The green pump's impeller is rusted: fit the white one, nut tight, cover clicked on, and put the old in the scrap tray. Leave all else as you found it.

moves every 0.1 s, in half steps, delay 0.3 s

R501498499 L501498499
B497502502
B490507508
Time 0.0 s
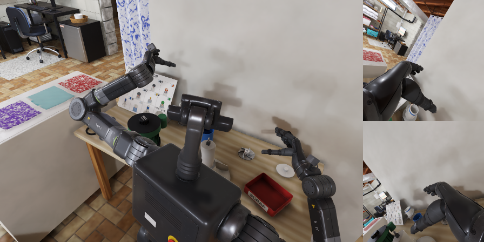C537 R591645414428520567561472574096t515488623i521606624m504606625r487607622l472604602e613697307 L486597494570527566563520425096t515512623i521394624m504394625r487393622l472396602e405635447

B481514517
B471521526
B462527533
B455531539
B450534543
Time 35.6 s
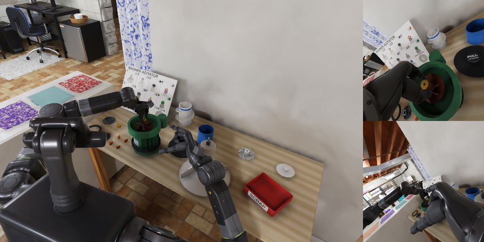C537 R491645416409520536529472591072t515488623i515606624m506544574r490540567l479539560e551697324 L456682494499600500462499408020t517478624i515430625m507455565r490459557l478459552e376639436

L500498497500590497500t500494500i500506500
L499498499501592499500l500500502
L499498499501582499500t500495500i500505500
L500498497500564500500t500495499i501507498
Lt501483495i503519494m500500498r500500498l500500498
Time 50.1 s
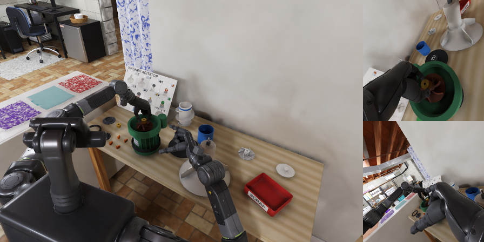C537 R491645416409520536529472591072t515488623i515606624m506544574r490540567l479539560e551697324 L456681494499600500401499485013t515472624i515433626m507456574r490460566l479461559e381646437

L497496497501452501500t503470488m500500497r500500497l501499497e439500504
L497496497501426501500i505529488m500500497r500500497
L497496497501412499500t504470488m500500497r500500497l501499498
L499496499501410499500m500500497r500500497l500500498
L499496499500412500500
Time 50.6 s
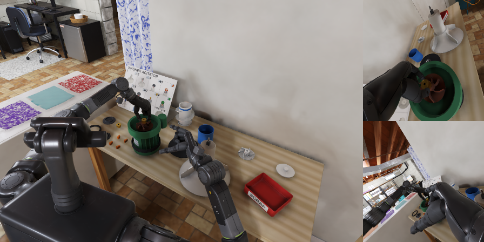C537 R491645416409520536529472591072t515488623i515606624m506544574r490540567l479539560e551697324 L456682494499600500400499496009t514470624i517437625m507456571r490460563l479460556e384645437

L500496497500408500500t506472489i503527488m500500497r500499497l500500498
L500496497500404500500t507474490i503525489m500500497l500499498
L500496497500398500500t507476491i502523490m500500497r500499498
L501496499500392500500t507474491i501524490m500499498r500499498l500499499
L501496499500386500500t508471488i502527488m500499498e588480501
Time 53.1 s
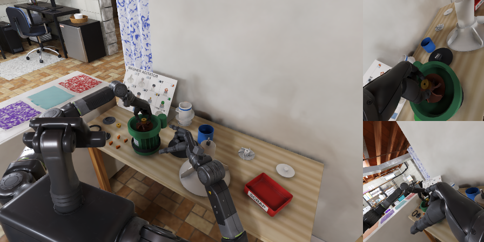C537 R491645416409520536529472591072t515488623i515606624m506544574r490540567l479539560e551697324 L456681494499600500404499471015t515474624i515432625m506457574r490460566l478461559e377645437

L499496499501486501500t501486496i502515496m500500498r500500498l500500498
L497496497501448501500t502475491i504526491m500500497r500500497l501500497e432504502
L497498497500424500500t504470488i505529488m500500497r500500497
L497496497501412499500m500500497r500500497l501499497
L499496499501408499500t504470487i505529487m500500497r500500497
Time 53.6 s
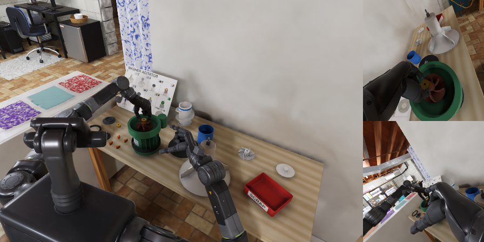C537 R491645416409520536529472591072t515488623i515606624m506544574r490540567l479539560e551697324 L456681494500600500400500506010t515472624i515435625m506457574r490460566l478461559e388645437

L500496497501410499500m500500497r500500497l500500498e473470496
L500498497500408500500t504470488m500500497r500500497l500500498
L500498497500404500500
L501498499500398500500m500500497r500499497l500499498
L501498499500392500500t506471489i504528488m500500497l500499498
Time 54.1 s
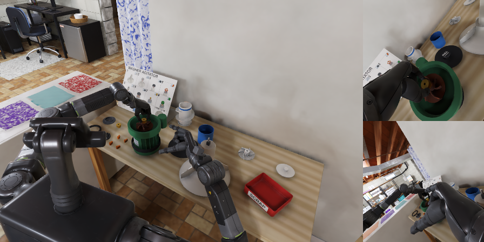C537 R491645416409520536529472591072t515488623i515606624m506544574r490540567l479539560e551697324 L456681494499600500423500436008t514470624i516436625m506457569r490460561l479460555e372642436

L501498499500386500500
L500498500500384500500t505473489i504526489m500499498r500499499l500499499
L501498499500396503500t505474490i505524490l500499499
L501498499500424503500t505474491i502523491m500499499
L501496499501452501500t509470488i498526488r499499499e559494489
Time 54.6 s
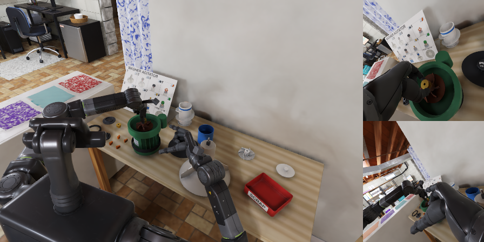C537 R491645416409520536529472591072t515488623i515606624m506544574r490540567l479539560e551697324 L456681494501600499506499400009t514470624i515437625m506457564r490459557l478459552e384636437

L500496500500478500500t512469487i499527487
Lt510472489i505525490
Lt508475491i504522492
L499498499t506477492i503520493
Lt504479493i503518493
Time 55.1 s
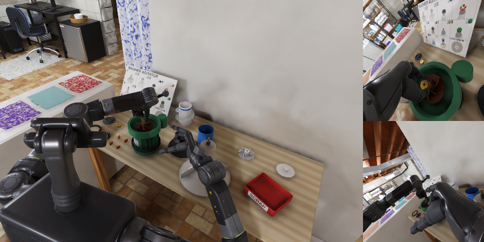C537 R492645416409520536529472591072t515488623i515606624m506544574r490540567l479539560e551697324 L456681494500600500562500421009t514471624i515437625m506455563r490457556l478458551e402636435

L500498500t504481494i503517494
L499498499i503516494
hold
hold
hold
L500498500500514500500t502488497i501511497
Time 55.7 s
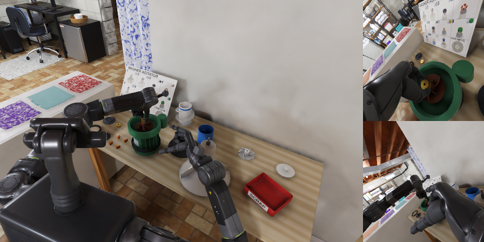C537 R491645416409520536529472591072t515488623i515606624m506544574r490540567l479539560e551697324 L456681493500600500561500421010t516471624i515437625m506455563r490457556l478458551e402636435

L500498500500536500500t500497499i500503499
L499498501500570500500t500501500i500499500
L499498501499598501500t500501500i500499500e405500509
L496498499497612500500t500502500i501498500
L496498496499614499500t499502500
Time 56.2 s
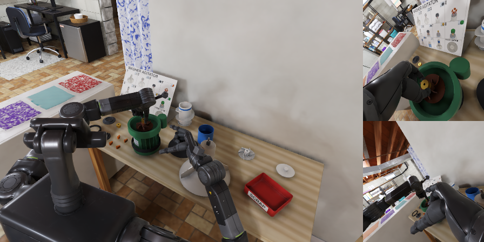C537 R491645416409520536529472591072t515488623i515606624m506544574r490540567l479539560e551697324 L456681494500600500547500412011t516472624i515435625m506455563r490457556l478458551e398636435

L496498499500608497500t499503500i500497500
L499496499501602499500t499503500m500501503r500501502l500501501e453522498
L499498499501596499500i499497500m500501506r501503503l501503503
L499496499500592497500t499501500m500500506r500502506l500501504
L497498500499590499500t499497500i500501500m500500508r500501508l501501507
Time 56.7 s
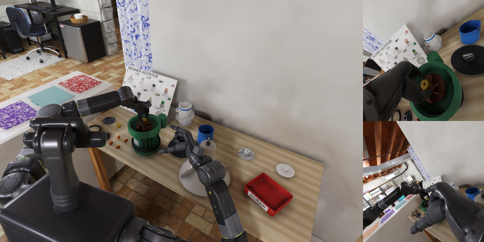C537 R491645416409520536529472591072t515488623i515606624m506544574r490540567l479539560e551697324 L456681494499600500453499412017t517476624i516432625m506455563r490458556l478458551e376639437

L497498500499590499500t499495500i500504500
L499498499500592500500t499495500
L500498497501582499500t500495500i500504500
L501498496501566499500t500499500i500502500
Lt501491498i502509498m500500499r500500499l500500499
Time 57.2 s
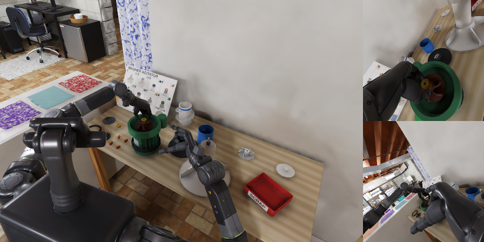C537 R491645416409520536529472591072t515488623i515606624m506544574r490540567l479539560e551697324 L456681494499600499403499474014t515473624i515432625m507457573r490460565l479461559e376645437

L499496499500496500500t502482494i503518494m500500497r500500497l500500497
L497496500500458500500t502476491i503522492e445500501
L496496499500430500500m500500497r500500497l501499497
L497496497500414500500t502476491i503522492m500500497r500500497
L499496499500408500500m500500497l501499498
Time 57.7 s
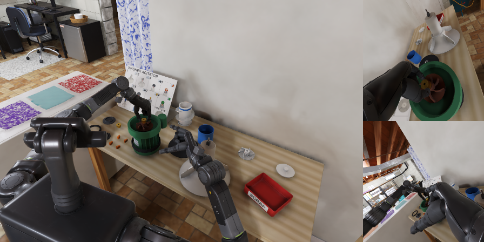C537 R491645416409520536529472591072t515488623i515606624m506544574r490540567l479539560e551697324 L456681494500600500400500504009t515470624i516436625m507456572r490460564l478461557e388645437

L499496499501410499500m500500497r500500497l500500498
L499496499501410499500m500500497l500500498
L500496500500406500500m500500497r500499497l500500498
L500496500500400500500
L500496500500392500500m500499498r500499498l500499499
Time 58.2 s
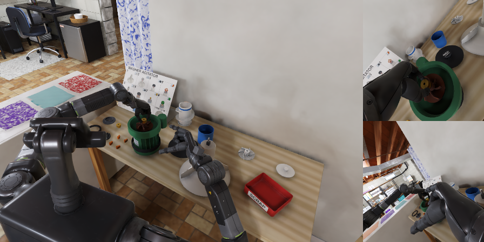C537 R491645416409520536529472591072t515488623i515606624m506544574r490540567l479539560e551697324 L456681493500600500425500434008t515469624i515436625m507456567r490460560l479460554e372642436

L500496500500388500500
L500496500500386500500e602486498
L500496500500390500500m500499499r500499499l500499499
L499496499500414503500
L499496499499446501500t503482495i502515495
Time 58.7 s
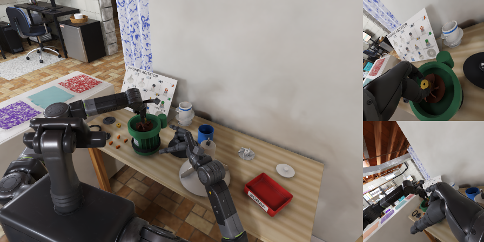C537 R491645416409520536529472591072t515488623i515606624m506544574r490540567l479539560e551697324 L456681494500600500510500401009t514470624i515437625m507455564r490459557l478459552e383637437

L497496497500488500500t502495499i501504499m500501500l500501501
L496496499500528500500t501501500i500499500m500501501r500501501e475492506
L497498500499570501500t501501500i500499500
L499498499497600500500t500501500i500498500
L497500497497612500500t500501500i500498500e398512505
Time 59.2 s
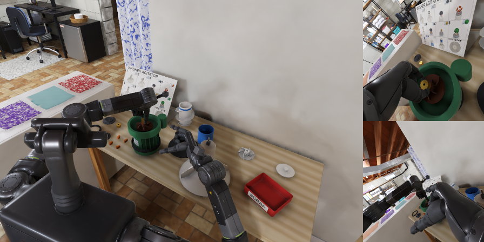C537 R492645416409520536529472591072t515488623i515606624m506544574r490540567l479539560e551697324 L456681494500600501555500417011t513472624i515436625m507455563r490458556l478458551e400637435

L496500499499614499500t500503500i500496500
L497498497499610499500t500503499i500497500
L497498497500604497500t500503500m500500502r500500502l501500501e451524498
L499498499500596497500m500501506r500500504
L497498500500590497500t501501500i500499500m500501507r500501503l501502505
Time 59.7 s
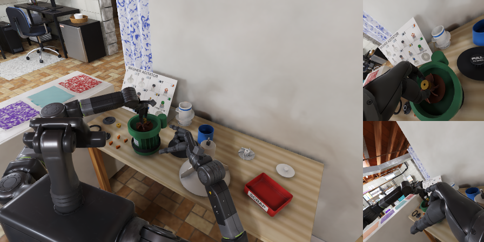C537 R491645416409520536529472591072t515488623i515606624m506544574r490540567l479539560e551697324 L456681494499600500469499405017t514476624i515432625m507455564r490459557l478459552e379637437

L499500499499590499500t501496500i500502500m499501508r500500507l500502507
L500498500499590499500t501495500i500503500m499500505l500501506
L501498499499592499500
L500498497501580499500t500496500i500503500
L500498497501562499500t500497500i500503500
